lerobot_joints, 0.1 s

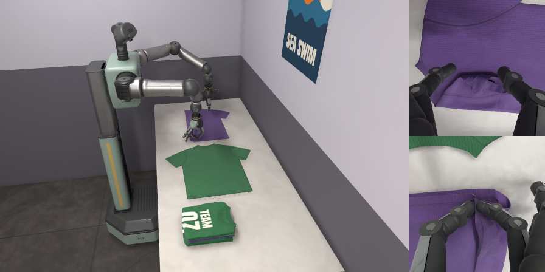R joints 92 13 -125 97 -55 -2 -7, 471 -55 827, 0 1 -100, -100 0 0, 0, tips 0 -11 144, 23 77 145, 0 6 145, -23 89 140. L joints 97 33 -125 77 -61 12 -135, 608 285 885, 0 0 -100, 0 -100 0, 57, tips 0 38 145, 23 -102 129, 0 -37 147, -23 -103 129. Torso joints 786. Base. Camera 278 -1762 1939, 12 83 -54, 99 -15 -1
{"right_j1.pos": 92.4, "right_j2.pos": 12.6, "right_j3.pos": -124.6, "right_j4.pos": 97.2, "right_j5.pos": -55.5, "right_j6.pos": -1.8, "right_j7.pos": -6.6, "right_grip.pos": 0, "right_thumb_x.pos": 0.0, "right_thumb_y.pos": -11.4, "right_thumb_z.pos": 144.2, "right_index_x.pos": 23.0, "right_index_y.pos": 77.3, "right_index_z.pos": 145.1, "right_middle_x.pos": 0.0, "right_middle_y.pos": 6.1, "right_middle_z.pos": 144.5, "right_ring_x.pos": -23.0, "right_ring_y.pos": 88.8, "right_ring_z.pos": 140.2, "left_j1.pos": 97.2, "left_j2.pos": 33.0, "left_j3.pos": -124.7, "left_j4.pos": 76.7, "left_j5.pos": -61.0, "left_j6.pos": 12.4, "left_j7.pos": -134.7, "left_grip.pos": 45, "left_thumb_x.pos": 0.0, "left_thumb_y.pos": 38.4, "left_thumb_z.pos": 144.8, "left_index_x.pos": 23.0, "left_index_y.pos": -102.4, "left_index_z.pos": 129.0, "left_middle_x.pos": 0.0, "left_middle_y.pos": -36.7, "left_middle_z.pos": 146.8, "left_ring_x.pos": -23.0, "left_ring_y.pos": -102.7, "left_ring_z.pos": 129.2, "t1.pos": 786.3, "forward.pos": 0.0, "left.pos": 0.0, "turn_left.pos": 0.0}

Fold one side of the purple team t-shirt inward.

{"right_j1.pos": 92.4, "right_j2.pos": 12.5, "right_j3.pos": -124.6, "right_j4.pos": 96.2, "right_j5.pos": -55.4, "right_j6.pos": -1.4, "right_j7.pos": -7.3, "right_grip.pos": 0, "right_thumb_x.pos": 0.0, "right_thumb_y.pos": -5.0, "right_thumb_z.pos": 141.7, "right_index_x.pos": 23.0, "right_index_y.pos": 78.1, "right_index_z.pos": 145.0, "right_middle_x.pos": 0.0, "right_middle_y.pos": -2.1, "right_middle_z.pos": 141.3, "right_ring_x.pos": -23.0, "right_ring_y.pos": 89.2, "right_ring_z.pos": 140.1, "left_j1.pos": 97.2, "left_j2.pos": 33.0, "left_j3.pos": -124.7, "left_j4.pos": 76.7, "left_j5.pos": -61.0, "left_j6.pos": 12.4, "left_j7.pos": -134.7, "left_grip.pos": 46, "left_thumb_x.pos": 0.0, "left_thumb_y.pos": 38.8, "left_thumb_z.pos": 144.9, "left_index_x.pos": 23.0, "left_index_y.pos": -102.5, "left_index_z.pos": 128.9, "left_middle_x.pos": 0.0, "left_middle_y.pos": -37.0, "left_middle_z.pos": 146.8, "left_ring_x.pos": -23.0, "left_ring_y.pos": -102.0, "left_ring_z.pos": 129.8, "t1.pos": 786.3, "forward.pos": 0.0, "left.pos": 0.0, "turn_left.pos": 0.0}
